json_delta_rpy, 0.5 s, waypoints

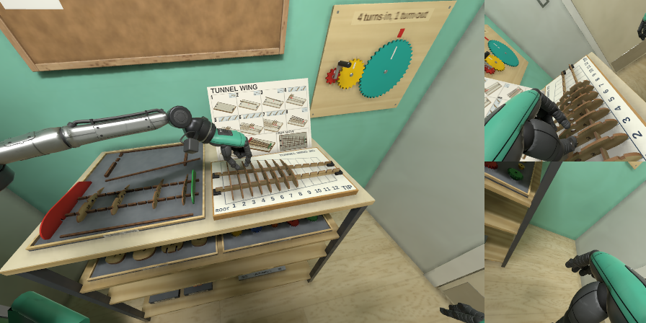R 301 -432 711, 0 0 -100, 100 0 0, 96, tips 15 -12 123, 21 106 124, 4 106 125, -13 107 122, -28 104 102. L 520 140 958, 11 -18 -98, -48 85 -21, 4, tips 15 -33 125, 15 -61 125, 7 -43 74, -10 -40 66, -21 -39 59. Base. Head 15 30. Camera 155 24 1280, 74 23 -63, 26 -96 -4

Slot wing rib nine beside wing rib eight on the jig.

{"right": {"position": {"x": 0.0, "y": 0.0, "z": 0.1}, "thumb": {"thumb_x": 0.0, "thumb_y": 0.1, "thumb_z": 0.0}, "index": {"index_x": 0.0, "index_y": -0.1, "index_z": 0.0}, "ring": {"ring_x": 0.0, "ring_y": -0.1, "ring_z": 0.0}}, "left": {"position": {"x": -73.5, "y": 170.0, "z": -12.1}, "rotation": {"roll": -4.9, "pitch": -1.3, "yaw": -0.3}, "thumb": {"thumb_x": -0.1, "thumb_y": 0.5, "thumb_z": -0.1}, "index": {"index_x": -0.4, "index_y": 0.0, "index_z": 0.4}, "middle": {"middle_x": 0.0, "middle_y": -0.1, "middle_z": 0.0}, "ring": {"ring_x": 0.0, "ring_y": 0.0, "ring_z": -0.8}, "little": {"little_x": -0.2, "little_y": -0.4, "little_z": -0.4}}, "base": {"forward": 0.0, "left": 0.1, "turn_left": 0.0}}
